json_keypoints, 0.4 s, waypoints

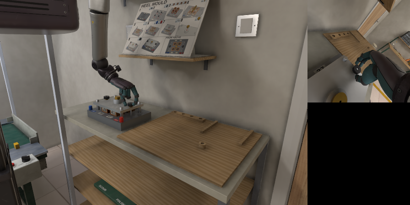R 445 234 103, 8 -16 -98, 47 -86 18, 31, tips 6 25 123, 25 70 125, 6 71 125, -10 43 56, -22 41 51. Base. Camera -9 -557 380, 58 76 -29, 80 -60 -1
{"arm": {"points": [434.6, 253.3, 221.4, 432.8, 255.9, 98.8, 456.7, 212.2, 108.0], "thumb": [6.4, 25.0, 123.3], "index": [25.5, 70.2, 125.4], "middle": [5.8, 71.1, 125.1], "ring": [-10.2, 42.9, 56.4], "little": [-21.9, 41.3, 50.9]}, "base": [0.0, 0.0, 0.000]}

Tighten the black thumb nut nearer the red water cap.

{"arm": {"points": [424.0, 240.4, 222.1, 417.2, 243.5, 98.6, 472.1, 222.1, 109.6], "thumb": [15.9, 19.5, 124.0], "index": [23.6, 74.2, 125.5], "middle": [5.8, 74.1, 125.1], "ring": [-10.1, 39.5, 63.7], "little": [-20.9, 39.3, 55.9]}, "base": [-0.1, -0.1, 0.000]}
